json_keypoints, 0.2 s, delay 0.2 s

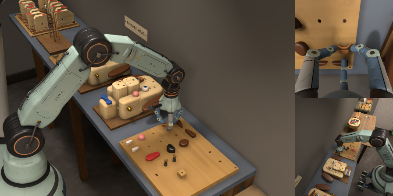R 537 13 23, 0 0 -100, 38 93 0, 40, tips 0 -28 147, 24 14 147, -24 14 147. Base. Camera -16 -933 957, 35 73 -59, 91 -42 2
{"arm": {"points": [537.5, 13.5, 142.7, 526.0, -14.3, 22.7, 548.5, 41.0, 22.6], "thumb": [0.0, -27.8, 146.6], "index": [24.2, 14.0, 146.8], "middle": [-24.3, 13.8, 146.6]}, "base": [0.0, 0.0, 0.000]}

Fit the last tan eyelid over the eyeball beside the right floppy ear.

{"arm": {"points": [537.5, 13.5, 136.0, 529.3, -6.6, 16.0, 545.5, 33.3, 15.9], "thumb": [0.0, -18.9, 146.6], "index": [15.6, 8.9, 146.8], "middle": [-17.5, 10.8, 146.7]}}
